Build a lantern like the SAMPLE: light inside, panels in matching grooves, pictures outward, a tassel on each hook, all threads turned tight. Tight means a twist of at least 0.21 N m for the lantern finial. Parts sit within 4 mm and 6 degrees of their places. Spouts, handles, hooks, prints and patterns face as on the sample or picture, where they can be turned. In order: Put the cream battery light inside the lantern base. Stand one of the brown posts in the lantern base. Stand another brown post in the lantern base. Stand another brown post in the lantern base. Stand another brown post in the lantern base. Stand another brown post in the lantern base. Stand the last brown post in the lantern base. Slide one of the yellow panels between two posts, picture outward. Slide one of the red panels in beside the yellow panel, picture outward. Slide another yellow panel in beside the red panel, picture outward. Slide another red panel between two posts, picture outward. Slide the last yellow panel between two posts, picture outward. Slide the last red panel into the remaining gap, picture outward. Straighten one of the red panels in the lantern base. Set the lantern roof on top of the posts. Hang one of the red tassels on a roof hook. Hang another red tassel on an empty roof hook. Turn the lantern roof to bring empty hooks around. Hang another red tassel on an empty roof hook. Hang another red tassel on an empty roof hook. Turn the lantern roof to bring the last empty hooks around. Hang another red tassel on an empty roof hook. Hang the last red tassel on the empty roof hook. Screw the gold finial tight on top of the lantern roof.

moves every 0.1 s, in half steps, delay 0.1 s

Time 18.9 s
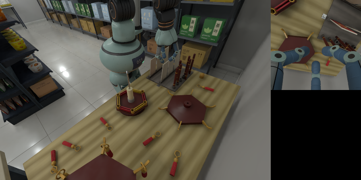C544 R537582387508599506577490563028t500478646i519511646m481511646e502450426

R578548533491500509500
R567548531493500509500
R548542523495500507500
R530532514
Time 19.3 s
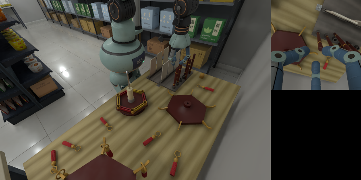C544 R551592394500600501578499563028t500478646i519511646m481511646e516456423

R513518504
hold
hold
hold
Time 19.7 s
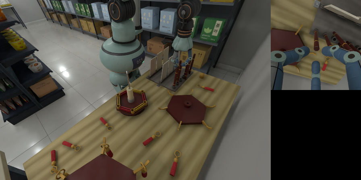C544 R553594394501600501578499563028t500478646i519511646m481511646e518457422

R501514504498500500500
R501528506498500502500
R501534504
R500534502
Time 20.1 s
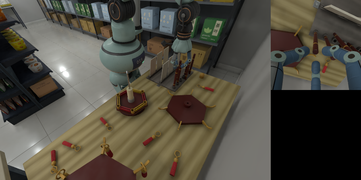C544 R553599395500600500578500563028t500478646i519511646m481511646e521460421

R500532500
R498528500
R500516500
R500506500
